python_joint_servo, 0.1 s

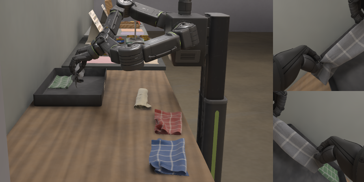R joints 112 27 -125 113 38 -63 108, 573 -72 158, 29 0 -96, 96 2 29, 1, tips 15 36 103, 17 50 106, 3 48 105, -10 44 103, -23 45 92. L joints 75 41 -82 116 27 -78 77, 572 102 156, 29 1 -96, -96 2 -29, 1, tips 13 -34 103, 17 -49 106, 3 -47 105, -11 -44 103, -24 -44 92. Torso joints 747. Base. Camera 349 1872 570, -3 -96 -27, -100 3 1
right.servo_j([1.953, 0.469, -2.174, 1.971, 0.668, -1.108, 1.878])
right.gripper.move(0.001)
right.move_thumb(0.015, 0.036, 0.103)
right.move_index(0.017, 0.050, 0.106)
right.move_middle(0.003, 0.048, 0.105)
right.move_ring(-0.010, 0.044, 0.103)
right.move_little(-0.023, 0.045, 0.092)
left.servo_j([1.317, 0.714, -1.433, 2.016, 0.469, -1.361, 1.335])
left.gripper.move(0.001)
left.move_thumb(0.013, -0.034, 0.103)
left.move_index(0.017, -0.049, 0.106)
left.move_middle(0.003, -0.047, 0.105)
left.move_ring(-0.011, -0.044, 0.103)
left.move_little(-0.024, -0.044, 0.092)
torso.move(0.747)
base.move(0.000, 0.000, 0.000)

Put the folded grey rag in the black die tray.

right.servo_j([1.954, 0.464, -2.173, 1.971, 0.670, -1.112, 1.879])
right.gripper.move(0.000)
right.move_thumb(0.015, 0.051, 0.096)
right.move_index(0.017, 0.037, 0.101)
right.move_middle(0.004, 0.043, 0.103)
right.move_ring(-0.011, 0.044, 0.102)
right.move_little(-0.024, 0.045, 0.092)
left.servo_j([1.316, 0.720, -1.432, 2.020, 0.469, -1.358, 1.336])
left.gripper.move(0.000)
left.move_thumb(0.015, -0.052, 0.095)
left.move_index(0.017, -0.036, 0.101)
left.move_middle(0.004, -0.042, 0.103)
left.move_ring(-0.011, -0.043, 0.102)
base.move(0.002, -0.013, 0.000)
